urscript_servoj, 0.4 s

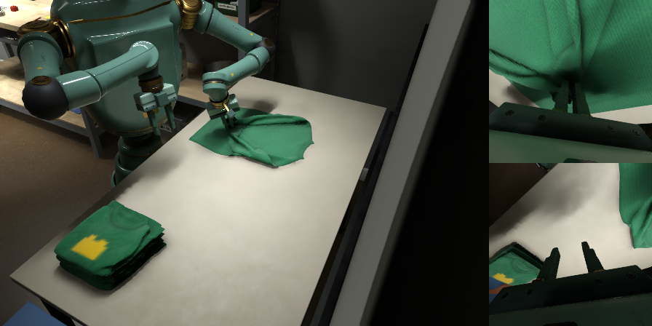R joints 95 24 -93 134 -147 115 -109, 347 -60 173, 25 0 -97, -1 100 0, 43. L joints 60 46 -86 130 111 -140 109, 300 233 38, -7 34 -94, -50 -83 -26, 9. Torso joints 320. Base. Camera 1159 -489 763, -57 53 -63, 68 73 1
servoj([1.6596, 0.4139, -1.6239, 2.3341, -2.5576, 2.0051, -1.8954]) # right
rq_move(156) # right
servoj([1.0461, 0.8027, -1.4970, 2.2704, 1.9422, -2.4478, 1.8959]) # left
rq_move(233) # left
set_torso([0.320])
set_base([0.000, 0.000, 0.0000])

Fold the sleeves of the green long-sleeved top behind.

servoj([1.0489, 0.8015, -1.5007, 2.2735, 1.9451, -2.4483, 1.9015]) # left
rq_move(216) # left
set_base([0.000, 0.000, -0.0003])
